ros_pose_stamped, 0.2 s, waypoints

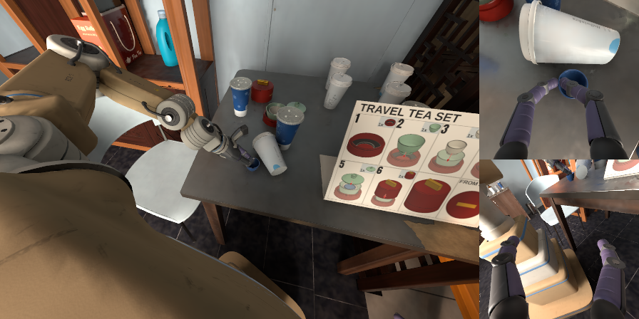R 219 -241 779, 11 95 -27, 89 -22 -40, 126, tips 0 -74 146, 0 74 147. L 419 269 797, 58 -28 -77, -42 -91 1, 0, tips 0 8 147, 0 -8 148. Base. Camera 86 47 1286, 49 39 -78, 62 -78 0
right_pose: {position: {x: 0.2192, y: -0.2406, z: 0.7785}, orientation: {x: -0.696, y: -0.391, z: -0.355, w: 0.487}}
right_gripper: {position: 0.1261}
right_thumb: {thumb_x: 0.0000, thumb_y: -0.0744, thumb_z: 0.1461}
right_index: {index_x: 0.0000, index_y: 0.0737, index_z: 0.1467}
left_pose: {position: {x: 0.4187, y: 0.2687, z: 0.7966}, orientation: {x: 0.917, y: -0.202, z: 0.334, w: 0.077}}
left_gripper: {position: 0.0001}
left_thumb: {thumb_x: 0.0000, thumb_y: 0.0084, thumb_z: 0.1466}
left_index: {index_x: 0.0000, index_y: -0.0084, index_z: 0.1477}
base: {forward: 0.0000, left: 0.0000, turn_left: 0.000}

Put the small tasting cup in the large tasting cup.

right_pose: {position: {x: 0.2191, y: -0.2407, z: 0.7785}, orientation: {x: -0.696, y: -0.391, z: -0.355, w: 0.487}}
right_index: {index_x: 0.0000, index_y: 0.0736, index_z: 0.1468}
left_pose: {position: {x: 0.4190, y: 0.2695, z: 0.8153}, orientation: {x: 0.918, y: -0.203, z: 0.334, w: 0.076}}
left_gripper: {position: 0.0000}
left_thumb: {thumb_x: 0.0000, thumb_y: 0.0003, thumb_z: 0.1416}
left_index: {index_x: 0.0000, index_y: 0.0057, index_z: 0.1397}
base: {forward: -0.0001, left: 0.0000, turn_left: 0.000}
